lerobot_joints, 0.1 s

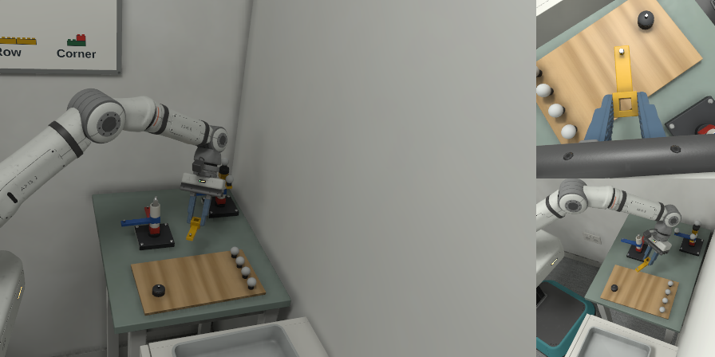R joints -36 54 64 -17 87 -31, 582 300 135, -15 -48 -87, -95 31 -1, 25. Torso joints 492. Camera 438 -899 968, 23 84 -49, 97 -18 14
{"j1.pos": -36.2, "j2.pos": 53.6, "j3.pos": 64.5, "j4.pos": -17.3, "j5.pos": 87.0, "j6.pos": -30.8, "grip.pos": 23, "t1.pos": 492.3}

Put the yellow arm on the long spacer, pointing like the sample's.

{"j1.pos": -42.3, "j2.pos": 48.4, "j3.pos": 70.2, "j4.pos": -19.7, "j5.pos": 85.2, "j6.pos": -36.3, "grip.pos": 0, "t1.pos": 492.3}
